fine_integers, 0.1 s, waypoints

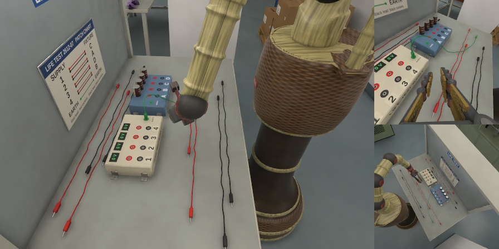R 519 191 145, 23 -66 -71, -85 -49 18, 22. Base. Camera 435 872 730, 5 -73 -68, -100 -7 0
51932,19114,14485,22160,-11734,7540,2198,0,0,0

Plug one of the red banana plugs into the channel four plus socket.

50666,20970,14065,22557,-13886,4917,2198,2,0,0
